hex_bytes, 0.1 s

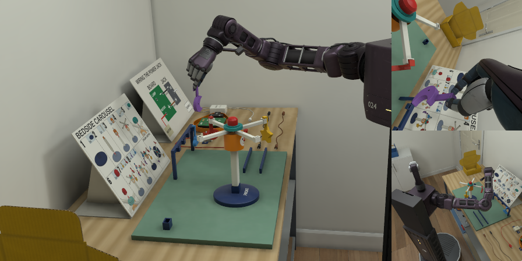R -24 397 1544, -38 91 18, -43 0 -90, 1, tips 13 29 104, 13 50 106, 5 37 57, -8 35 51, -18 34 46. Base. Camera 730, -2 34 94, 100 7 0

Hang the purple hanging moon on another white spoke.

84986072C829803852FFF80180F7FF8008008008008007F380180B7E9800800800800800800
